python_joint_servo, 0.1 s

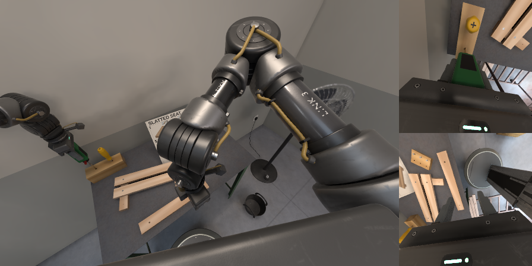R joints 108 -9 -100 137 -68 3 121, 269 -17 299, 0 -1 -100, -92 -40 0, 54. L joints 98 46 -123 68 -66 15 48, 578 501 220, 1 0 -100, -91 -42 -1, 42. Torso joints 896. Base. Camera 128 -13 770, 66 -12 -75, -17 -98 0
right.servo_j([1.884, -0.155, -1.751, 2.396, -1.193, 0.051, 2.118])
right.gripper.move(0.054)
left.servo_j([1.714, 0.804, -2.151, 1.181, -1.157, 0.262, 0.834])
left.gripper.move(0.042)
torso.move(0.896)
base.move(0.000, 0.000, 0.000)

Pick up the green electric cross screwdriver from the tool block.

left.servo_j([1.756, 0.808, -2.145, 1.190, -1.203, 0.273, 0.827])
left.gripper.move(0.032)
